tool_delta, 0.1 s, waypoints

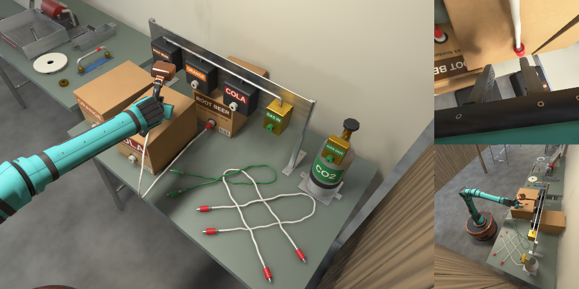R -198 795 827, 1 62 78, -97 -17 15, 40. Base. Camera 1800, 1 78 63, 100 -1 0

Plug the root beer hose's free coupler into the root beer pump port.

R482524515502505481500 B500500500
